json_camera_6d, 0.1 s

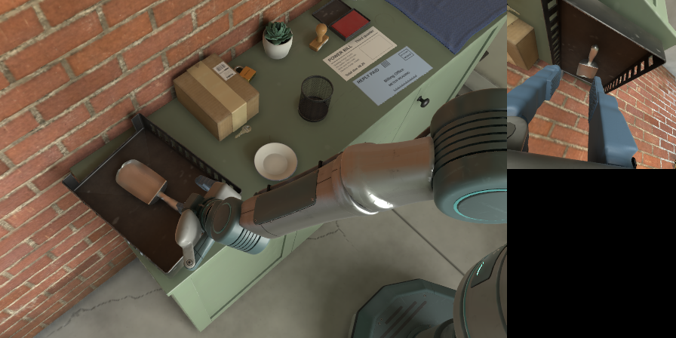R -137 77 924, -48 -5 88, -55 79 -26, 50. Camera 1022, 1 -46 -89
{"arm": {"position": [-0.137, 0.077, 0.924], "rotation": [0.682, 0.607, 0.407, -0.551, 0.793, -0.260], "gripper": 0.050}}

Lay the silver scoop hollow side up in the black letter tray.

{"done": true}
